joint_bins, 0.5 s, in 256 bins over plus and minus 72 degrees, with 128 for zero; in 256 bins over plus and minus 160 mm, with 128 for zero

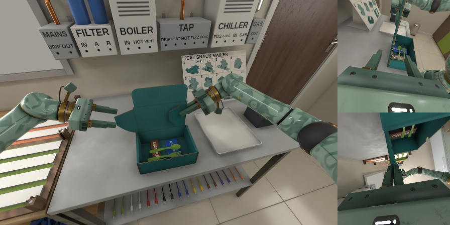R joints 64 47 -52 81 146 -83 131, 555 -170 950, 1 88 -47, -100 0 -2, 6. L joints 69 40 -58 83 -76 73 -88, 560 92 975, -1 -92 -40, -100 1 0, 62. Torso joints 273. Base. Head -14 42. Camera 174 -20 1315, 72 -18 -67, -24 -97 0

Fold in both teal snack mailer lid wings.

128 128 128 129 128 128 128 1 132 109 130 80 137 151 89 144 128 128 128 128 128 128
